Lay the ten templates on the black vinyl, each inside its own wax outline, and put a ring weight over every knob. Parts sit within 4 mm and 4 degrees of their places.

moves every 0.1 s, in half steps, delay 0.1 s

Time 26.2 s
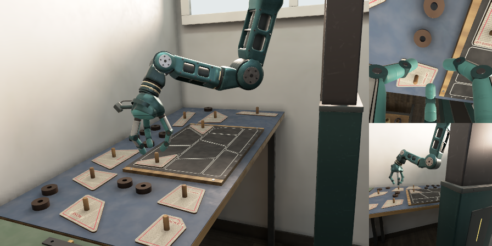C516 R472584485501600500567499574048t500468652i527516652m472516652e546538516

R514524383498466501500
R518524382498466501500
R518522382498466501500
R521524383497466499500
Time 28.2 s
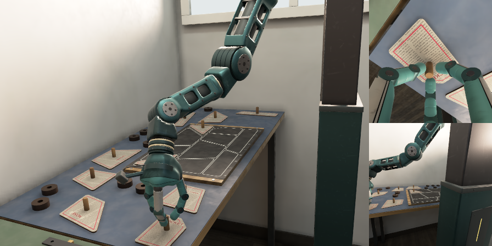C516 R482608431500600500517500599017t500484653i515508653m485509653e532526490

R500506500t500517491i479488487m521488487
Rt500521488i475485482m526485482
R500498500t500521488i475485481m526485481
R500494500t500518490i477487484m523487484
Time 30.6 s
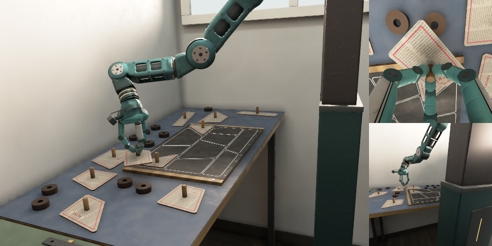C516 R457591512503600501452500588008t500488651i510506651m489507651e512521523

R502508619501478502500t500522486i473484479m528484479
R507506621501478502500m527484479
R513504619501478502500
R515500618501478502500
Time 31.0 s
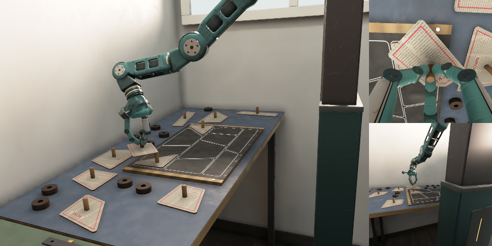C516 R457593537501600501439499579007t500489651i510506651m489507651e508516534

R523500616501478502500
R528500617502478503500
R536500614502476503500t500519488i476486482m524486482
R542498613501476502500t500521487i474485480m526485481
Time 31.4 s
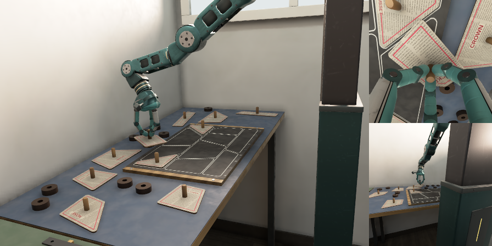C516 R462593561498600502427498569007t500489651i510506651m489507651e506510547

R549498609503478501500t500522486i473485479m527484479
R554498605503478501500
R561500601503476501500
R566500598501476502500
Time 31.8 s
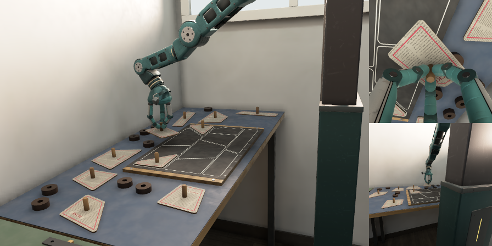C516 R473593583497600502417497556007t500489651i510506651m489507651e509506558

R574500593500476500500
R580500589501478497500t500520488i475486482m525485482
R585500583501478497500t500521487i474485480m526485481
R589500579502478499500t500522486i473484479m527484479
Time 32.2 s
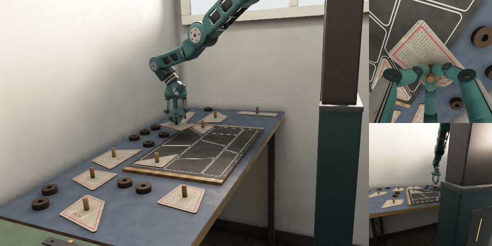C516 R486593600497600501410497543007t500489651i510506651m489507651e517507567

R596500570501478497500t500520488i475486482m525485482
R599498563501478497500t500521487i474485480m526485481
R605496555499478498500t500522486i473485479m527484479
R609498543499480498500t500520488i476486482m525486482
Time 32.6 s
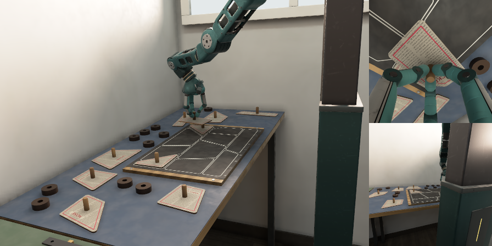C516 R508593617498600500404498527007t500489651i510506651m489507651e529514571

R608502522501484497500t500521487i474485480m526485481
R603512502500486496500t500522486i473485479m527484479
R587530481500490496500
R568548469501494497500t500517491i479488486m521487486
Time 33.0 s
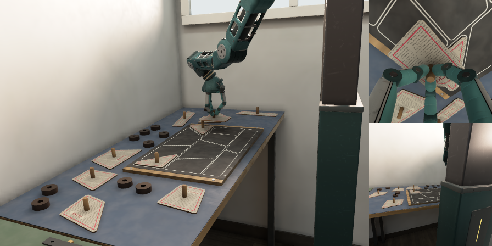C516 R530594621499600499401499516007t500489651i510506651m489507651e542523568

R544548468502496499500t500515491i481489487m519489487
R526536477
R510518489
R503508498
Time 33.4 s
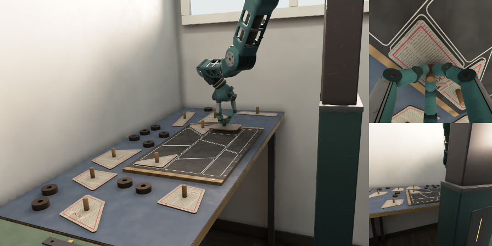C516 R538603615500600499401500513008t500488651i510506651m489507651e549530560

hold
hold
R499508498t500516491i480489486m520488487
R500516496
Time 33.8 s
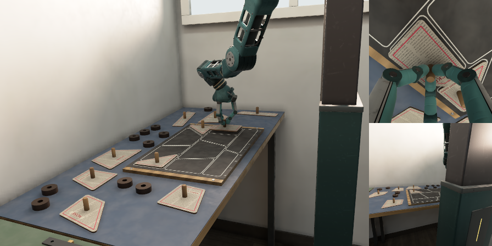C516 R539603615500600499401500513008t500488651i510506651m489507651e549530560

R500516496
R499512498
hold
hold
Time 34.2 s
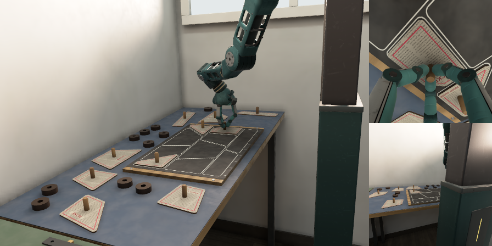C516 R538606615500600499401500513008t500488651i510506651m489507651e549530560

Rt500519489i477487484m523486484
Rt500516491i480489487m520488487
Rt500512494i485491491m515491491
R500502500t500504498i495497497m505497497
R500504500t500499500i501500500m499500500
Rt500499500
Rt500498500i501501500m499501500
Rt500498500i502501500m499501500
R500498500t500494500i505503500m495503500
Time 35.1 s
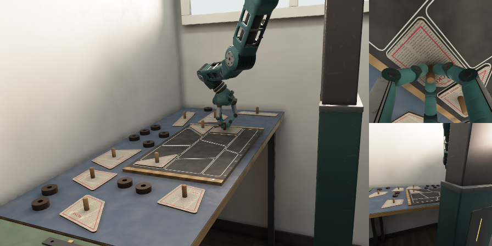C516 R538607614500600499401500513012t500486652i512507652m487508652e548529561

R500486500t500488500i511506500m490506500
R499470498500498500500t500484500i514508500m486508500
R493456497502494499500m490506501
R486452490502486499500t500493501i507504501
